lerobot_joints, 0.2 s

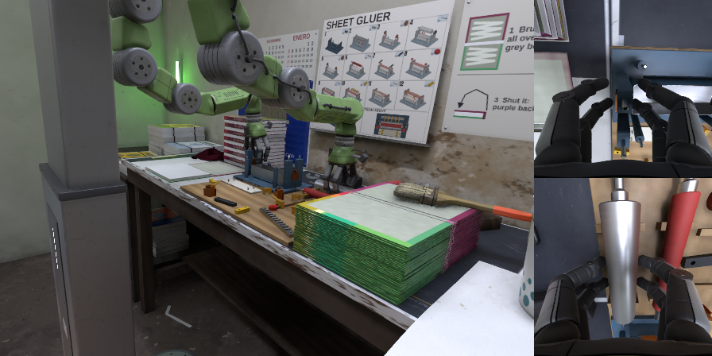R joints -5 19 43 24 148 103 -27, 598 -144 896, 0 0 -100, -100 -1 0, 42, tips 18 -30 147, 18 28 147, -18 28 147, -18 -29 147. L joints 6 -4 54 51 144 115 -133, 559 245 938, 14 -2 -99, 1 -100 2, 40, tips 18 28 147, 18 -28 146, -18 -23 150, -18 19 150. Torso joints 824. Base. Camera -251 -766 1185, 63 74 -25, 77 -64 5
{"right_j1.pos": -5.5, "right_j2.pos": 18.6, "right_j3.pos": 43.5, "right_j4.pos": 23.7, "right_j5.pos": 147.8, "right_j6.pos": 103.5, "right_j7.pos": -27.5, "right_grip.pos": 33, "right_thumb_x.pos": 18.4, "right_thumb_y.pos": -30.2, "right_thumb_z.pos": 146.8, "right_index_x.pos": 18.4, "right_index_y.pos": 28.0, "right_index_z.pos": 146.9, "right_middle_x.pos": -18.4, "right_middle_y.pos": 28.1, "right_middle_z.pos": 146.9, "right_ring_x.pos": -18.4, "right_ring_y.pos": -29.4, "right_ring_z.pos": 147.1, "left_j1.pos": 6.1, "left_j2.pos": -3.7, "left_j3.pos": 54.0, "left_j4.pos": 50.9, "left_j5.pos": 143.7, "left_j6.pos": 114.7, "left_j7.pos": -132.9, "left_grip.pos": 32, "left_thumb_x.pos": 18.3, "left_thumb_y.pos": 28.1, "left_thumb_z.pos": 146.6, "left_index_x.pos": 18.4, "left_index_y.pos": -27.7, "left_index_z.pos": 146.5, "left_middle_x.pos": -18.4, "left_middle_y.pos": -23.1, "left_middle_z.pos": 150.3, "left_ring_x.pos": -18.4, "left_ring_y.pos": 19.4, "left_ring_z.pos": 149.5, "t1.pos": 824.4, "forward.pos": 0.0, "left.pos": 0.0, "turn_left.pos": 0.0}

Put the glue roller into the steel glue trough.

{"right_j1.pos": -5.5, "right_j2.pos": 18.5, "right_j3.pos": 43.6, "right_j4.pos": 23.7, "right_j5.pos": 147.8, "right_j6.pos": 103.5, "right_j7.pos": -27.5, "right_grip.pos": 30, "right_thumb_x.pos": 18.4, "right_thumb_y.pos": -24.6, "right_thumb_z.pos": 145.2, "right_index_x.pos": 18.4, "right_index_y.pos": 20.5, "right_index_z.pos": 144.9, "right_middle_x.pos": -18.4, "right_middle_y.pos": 18.1, "right_middle_z.pos": 144.9, "right_ring_x.pos": -18.4, "right_ring_y.pos": -21.8, "right_ring_z.pos": 145.0, "left_j1.pos": 6.0, "left_j2.pos": -3.8, "left_j3.pos": 53.8, "left_j4.pos": 51.0, "left_j5.pos": 143.7, "left_j6.pos": 114.4, "left_j7.pos": -132.8, "left_grip.pos": 25, "left_thumb_x.pos": 18.3, "left_thumb_y.pos": 24.6, "left_thumb_z.pos": 146.6, "left_index_x.pos": 18.4, "left_index_y.pos": -23.3, "left_index_z.pos": 146.5, "left_middle_x.pos": -18.4, "left_middle_y.pos": -22.7, "left_middle_z.pos": 149.8, "left_ring_x.pos": -18.4, "left_ring_y.pos": 25.4, "left_ring_z.pos": 150.4, "t1.pos": 824.3, "forward.pos": 0.0, "left.pos": 0.2, "turn_left.pos": 0.0}
